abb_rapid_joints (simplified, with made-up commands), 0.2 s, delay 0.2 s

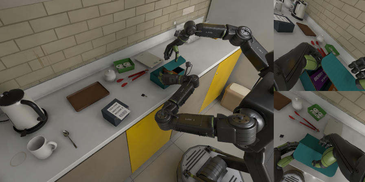R joints 117 12 -104 61 -71 71 -129, 587 4 189, -25 23 -94, 97 6 -24, 64, tips 15 7 124, 21 86 125, 4 86 125, -13 86 122, -28 89 109. L joints 67 27 -73 116 -5 -104 155, 577 92 119, 88 -34 -34, -38 -93 -3, 0, tips 15 -40 125, 21 -55 125, 4 -54 126, -12 -49 121, -28 -51 109. Torso joints 366. Base. Camera 44 732 747, 57 -44 -69, -64 -77 -3
T_ROB_R: MoveAbsJ [117.0,11.6,-103.5,60.6,-71.2,71.4,-129.2], v10, fine, tool0;
T_ROB_R: g_MoveTo 63.9;
T_ROB_R: Set_thumb [14.8,7.2,124.2];
T_ROB_R: Set_index [21.1,86.2,125.3];
T_ROB_R: Set_middle [4.1,86.1,125.1];
T_ROB_R: Set_ring [-12.8,86.4,121.8];
T_ROB_R: Set_little [-27.8,89.1,109.3];
T_ROB_L: MoveAbsJ [66.8,27.0,-73.1,115.9,-4.6,-103.6,155.2], v10, fine, tool0;
T_ROB_L: g_MoveTo 0.0;
T_ROB_L: Set_thumb [15.4,-39.9,124.6];
T_ROB_L: Set_index [21.4,-55.1,125.0];
T_ROB_L: Set_middle [3.7,-53.8,125.7];
T_ROB_L: Set_ring [-12.1,-48.5,120.8];
T_ROB_L: Set_little [-28.0,-51.1,109.4];
Set_torso [366.3];
Set_base [0.0,0.0,0.0];

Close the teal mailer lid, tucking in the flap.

T_ROB_R: MoveAbsJ [116.9,11.8,-103.5,60.5,-71.3,71.4,-129.4], v10, fine, tool0;
T_ROB_R: g_MoveTo 63.8;
T_ROB_R: Set_thumb [15.1,7.4,124.4];
T_ROB_R: Set_index [21.1,86.5,125.2];
T_ROB_R: Set_middle [4.2,86.3,125.1];
T_ROB_R: Set_ring [-12.8,86.4,121.7];
T_ROB_R: Set_little [-27.8,89.1,109.5];
T_ROB_L: MoveAbsJ [66.7,27.1,-73.1,115.8,-4.4,-103.4,155.1], v10, fine, tool0;
T_ROB_L: Set_thumb [14.3,-52.3,120.1];
T_ROB_L: Set_index [20.6,-47.6,122.2];
T_ROB_L: Set_middle [4.7,-49.8,122.7];
T_ROB_L: Set_ring [-12.7,-48.4,121.1];
